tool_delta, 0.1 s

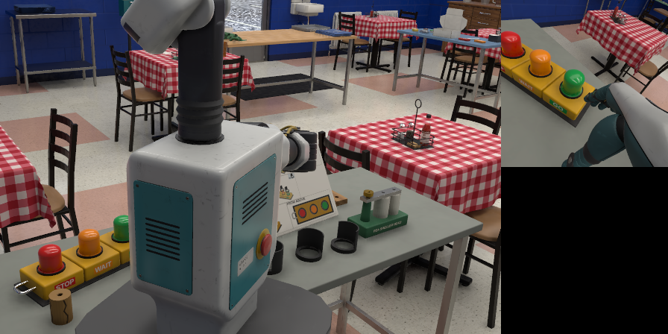R -192 712 1426, -18 94 -30, -88 -1 47, 96, tips 15 -10 124, 21 102 125, 4 103 125, -13 104 122, -28 102 103. Base. Camera 854, 2 37 93, 100 -4 0

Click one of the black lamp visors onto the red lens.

R478468495511495471500t500500500i500501500m500501500r500500500l499500500 B500500500
